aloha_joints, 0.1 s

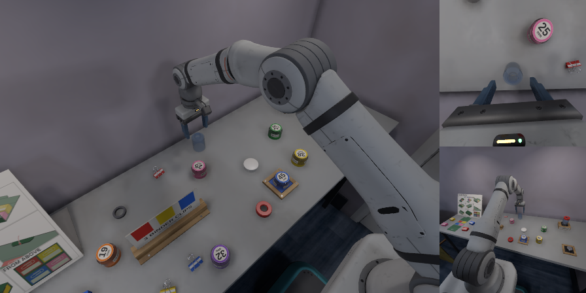R joints 1 57 62 0 61 -1, 758 -17 97, 0 0 -100, 0 100 0, 74. Torso joints 530. Camera 256 294 666, 50 -42 -75, -67 -74 -3
[0.025, 0.996, 1.081, 0.001, 1.065, -0.026, 0.67, 0.530]

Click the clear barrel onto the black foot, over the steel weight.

[0.025, 1.015, 1.103, 0.001, 1.025, -0.026, 0.67, 0.530]
